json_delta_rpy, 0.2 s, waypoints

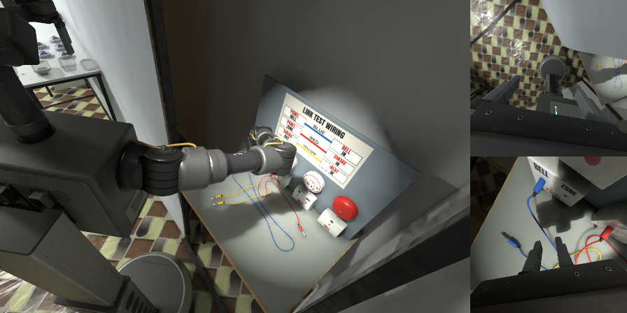R 543 -504 949, 25 -4 -97, 1 -100 4, 27. L 355 167 1540, 0 0 -100, 0 -100 0, 110. Base. Camera -262 -444 1842, 69 3 -72, 13 -99 9

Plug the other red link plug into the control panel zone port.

{"right": {"position": {"x": -47.0, "y": -26.3, "z": 0.0}, "rotation": {"roll": 1.4, "pitch": 7.2, "yaw": 27.1}}, "left": {"position": {"x": 1.2, "y": 0.9, "z": -0.9}}}
